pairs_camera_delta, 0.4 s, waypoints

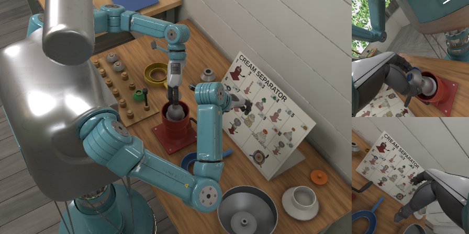R 180 0 1308, 1 61 80, 86 -41 30, 96, tips 15 -12 123, 21 106 124, 4 106 125. L -10 -81 1435, 0 62 79, 0 -79 62, 53, tips 16 -11 125, 21 -79 126, 4 -79 125. Base. Camera 1333, -1 -61 -80

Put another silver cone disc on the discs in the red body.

R: position x=+0 y=+0 z=+0 | L: position x=+3 y=+3 z=-2 rotation rx=-0.1 ry=+0.3 rz=-0.3 grip=-15 thumb thumb_x=+0 thumb_y=-4 thumb_z=+0 index index_x=+0 index_y=+2 index_z=+0 middle middle_x=+0 middle_y=+1 middle_z=+0
